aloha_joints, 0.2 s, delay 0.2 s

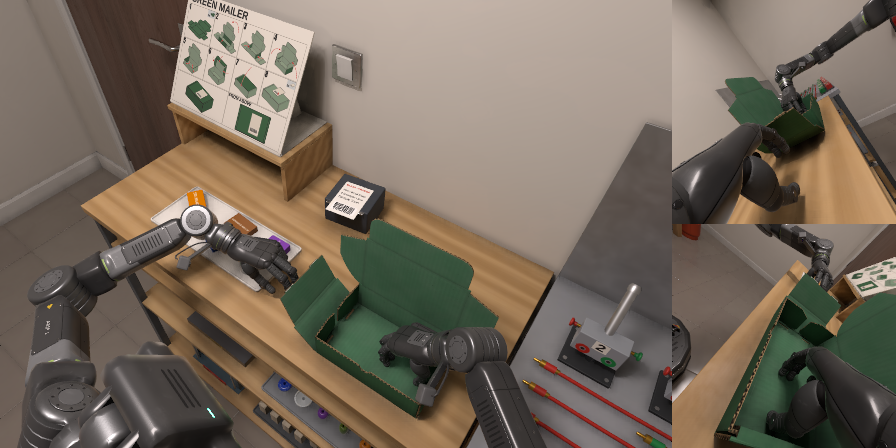R joints 109 40 -88 91 116 -64 -40, 545 -87 837, 1 0 -100, 6 100 0, 52, tips 15 13 124, 24 80 125, 6 81 125, -10 40 66, -21 39 60. L joints 67 66 -44 98 134 -59 -58, 520 218 865, 12 -54 -84, -25 80 -55, 45, tips 15 -18 124, 24 -78 125, 6 -79 125, -10 -40 65, -21 -39 59. Torso joints 126. Base. Camera 142 -248 1686, 53 44 -73, 63 -77 0
[1.173, 1.147, -0.765, 1.715, 2.337, -1.026, -1.013, 0.47, 0.015, -0.018, 0.124, 0.024, -0.078, 0.125, 0.006, -0.079, 0.125, -0.010, -0.040, 0.065, -0.021, -0.039, 0.059, 1.904, 0.691, -1.539, 1.582, 2.021, -1.120, -0.701, 0.54, 0.015, 0.013, 0.124, 0.024, 0.080, 0.125, 0.006, 0.081, 0.125, -0.010, 0.040, 0.066, -0.021, 0.039, 0.060, 0.126, 0.000, 0.000, 0.000]

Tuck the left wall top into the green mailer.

[1.178, 1.145, -0.766, 1.713, 2.336, -1.029, -1.010, 0.54, 0.015, -0.013, 0.124, 0.024, -0.080, 0.125, 0.006, -0.080, 0.125, -0.010, -0.040, 0.067, -0.021, -0.039, 0.060, 1.887, 0.692, -1.554, 1.587, 2.007, -1.111, -0.704, 0.59, 0.016, 0.011, 0.125, 0.024, 0.085, 0.126, 0.006, 0.080, 0.126, -0.010, 0.041, 0.066, -0.021, 0.039, 0.059, 0.125, 0.000, 0.000, 0.000]
